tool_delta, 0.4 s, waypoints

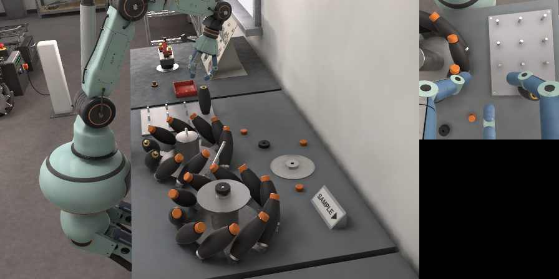R -95 665 1628, -39 91 -15, 37 30 88, 57, tips 0 -37 147, 31 18 146, -32 18 147. Base. Camera 895, -4 51 86, 100 7 0

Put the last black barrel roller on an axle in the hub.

R514617545465467500501t500500500i500500500m500500500 B500500500
